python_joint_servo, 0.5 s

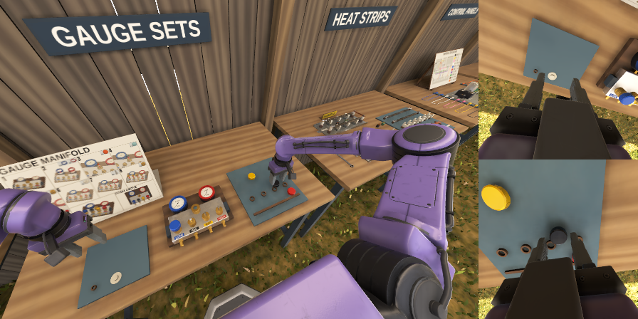R joints 127 63 29 105 -60 -71 48, 469 -375 39, 0 0 -100, 3 -100 0, 46. L joints 127 72 52 121 67 99 -155, 427 305 143, 0 0 -100, 19 -98 0, 50. Torso joints 784. Base. Camera 124 -32 644, 64 -28 -72, -40 -92 0
right.servo_j([2.220, 1.094, 0.501, 1.826, -1.045, -1.239, 0.840])
right.gripper.move(0.046)
left.servo_j([2.212, 1.263, 0.902, 2.107, 1.171, 1.730, -2.704])
left.gripper.move(0.050)
torso.move(0.784)
base.move(0.000, 0.000, 0.000)

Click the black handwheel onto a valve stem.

right.servo_j([2.180, 1.078, 0.501, 1.811, -1.066, -1.194, 0.828])
